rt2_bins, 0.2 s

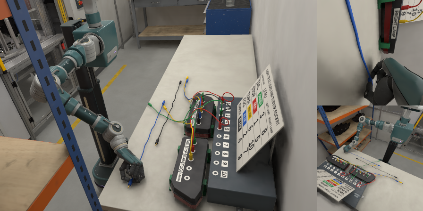R 424 -633 3, 1 -74 -67, 100 1 1, 2, tips 18 35 106, 18 59 107, 6 44 63, -10 41 56, -22 42 51. Base. Camera 776 -1198 788, -28 79 -55, 96 27 -10

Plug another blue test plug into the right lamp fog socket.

0 126 129 141 128 128 128 255 128 128 128 128 127 128 128 129 127 128 129 127 128 128 128 128 128 128
